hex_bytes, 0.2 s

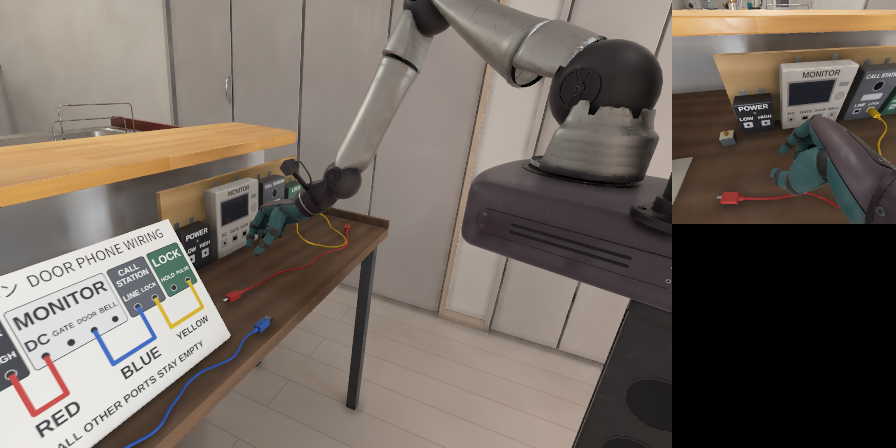R -148 350 756, -47 81 -35, -60 0 80, 13, tips 15 27 125, 15 67 125, 7 44 74, -10 40 66, -21 40 59. Camera 1127, 3 36 93, 100 -7 0

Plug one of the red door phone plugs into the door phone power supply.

8DD6F28D68F28136BFDDC800800800800800800800800800800800800800800800
